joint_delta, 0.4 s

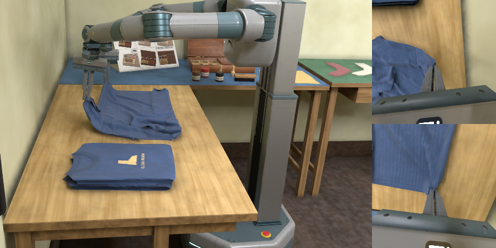R joints 77 46 -91 82 83 -79 -53, 669 -359 58, -1 0 -100, 100 -1 -1, 4. L joints 92 21 -105 75 89 -72 -38, 745 122 134, 13 0 -99, 99 -5 13, 4. Torso joints 746. Base. Camera 638 1857 710, -17 -91 -37, -99 16 5

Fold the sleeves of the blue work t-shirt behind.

R502544504587471516547501 L534541511613506468566501 B500500500
